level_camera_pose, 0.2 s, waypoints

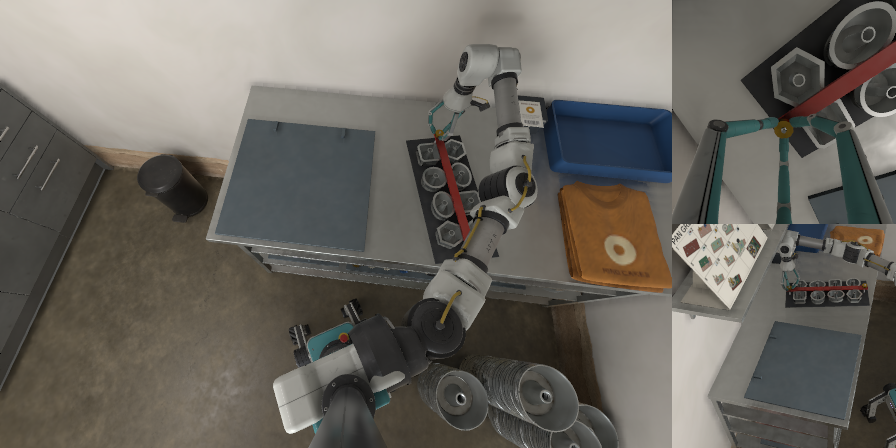R 370 851 673, 0 100 0, -86 0 -52, 21, tips 0 -16 197, 13 8 198, -17 10 199. Base. Camera 912, -1 93 36, 100 1 0
R592713418500600500414500448021t500500500i500500500m500500500 B500500500

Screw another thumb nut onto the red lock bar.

R592713419500600500400500509035t500528489i460482479m542472476
